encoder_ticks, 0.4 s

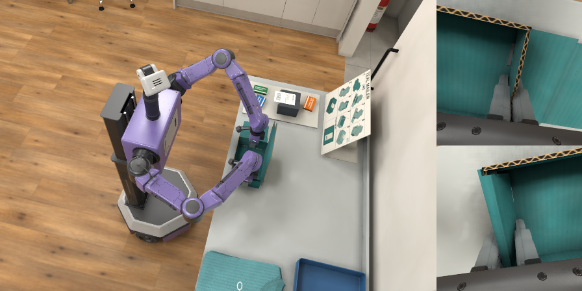R joints 89 28 95 90 -52 -116 98, 525 -78 30, 0 0 -100, -3 100 0, 20. L joints 133 22 37 97 -29 -70 66, 517 146 22, 0 0 -100, -4 100 0, 7. Torso joints 665. Base. Camera 480 -900 1630, -7 52 -85, 97 24 7
3064,2370,3132,3068,1461,724,3166,20,3562,2300,2472,3154,1718,1249,2795,7,665,0,0,2048

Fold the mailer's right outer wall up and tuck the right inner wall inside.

3072,2366,3128,3062,1473,716,3169,0,3560,2301,2472,3154,1718,1250,2794,0,665,0,0,2048
